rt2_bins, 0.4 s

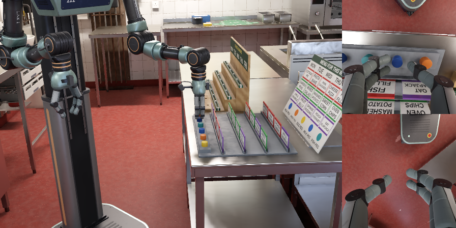R 276 -241 169, 0 0 -100, -2 100 0, 26, tips 0 -22 146, 12 21 147, -12 21 147. L 462 248 55, 0 0 -100, -67 75 0, 30, tips 0 24 146, 12 -23 146, -12 -23 146. Base. Camera 1352 -905 594, -63 69 -35, 75 66 -4

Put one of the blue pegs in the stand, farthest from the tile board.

0 128 128 128 128 128 128 203 128 128 128 128 128 128 128 128 128 129 128 117 128 127 128 220 128 123 128 128 131 128 128 132 128 128 128 128
